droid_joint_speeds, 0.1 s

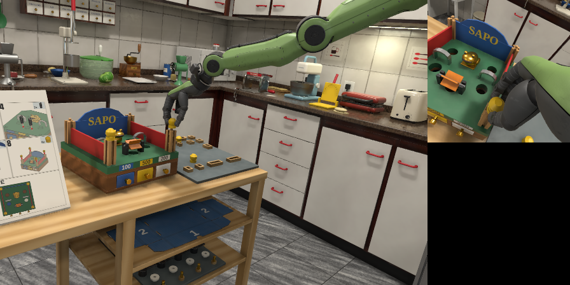R joints 50 12 21 -37 37, 711 -314 979, 11 22 -97, 77 -64 -5, 18, tips 15 29 124, 24 62 125, 6 61 125, -10 43 56. Torso joints 929. Base. Camera 604 718 1225, -3 -96 -28, -99 -1 12

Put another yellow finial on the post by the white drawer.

[-0.03, 0.00, 0.06, -0.03, 0.01, 0.97, 0.000, 0.000, 0.000, 0.000, 0.000, 0.000, 0.000, 0.000, 0.000, 0.000, 0.000, 0.000, 0.000, 0.000, 0.000, 0.00]
